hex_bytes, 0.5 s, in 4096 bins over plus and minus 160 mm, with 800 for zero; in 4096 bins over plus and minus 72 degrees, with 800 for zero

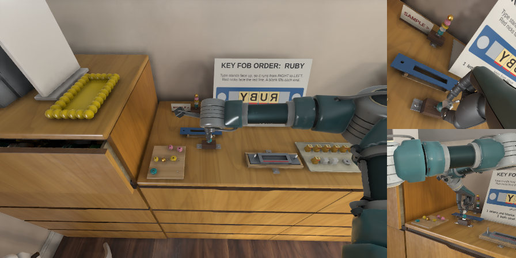R 64 470 424, 1 100 0, 24 0 97, 7, tips 16 31 125, 15 61 126, 6 44 67, -10 41 59, -22 40 54. Base. Head 0 46. Camera 546, 0 72 70, 100 0 0

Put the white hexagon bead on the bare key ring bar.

80B80383E800800800FFF800800800800800800800800800800800800800800800800800800800800
